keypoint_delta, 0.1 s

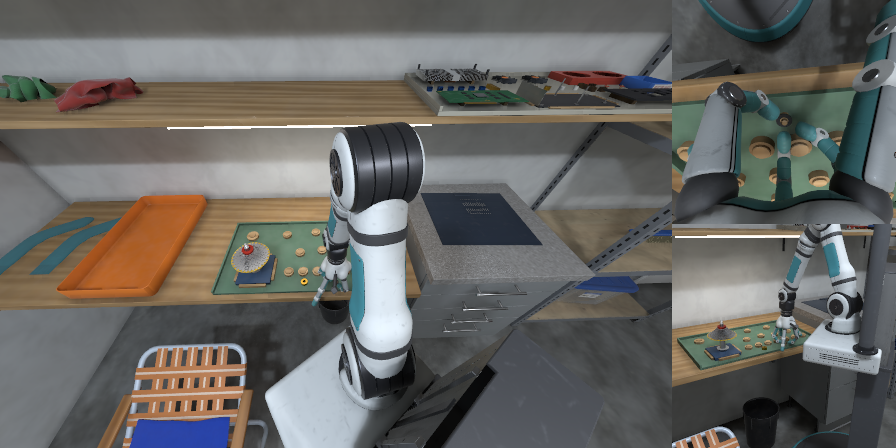R 2 757 443, 0 100 0, -54 0 84, 28, tips 0 -22 133, 113 -36 129, 13 17 133, -13 18 133, -113 -37 129. Base. Camera 781, 0 71 71, 100 0 0

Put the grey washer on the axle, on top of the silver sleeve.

R500503499498501505503501497t500500501i499500500m500500500r500500500l500500499 B500500500
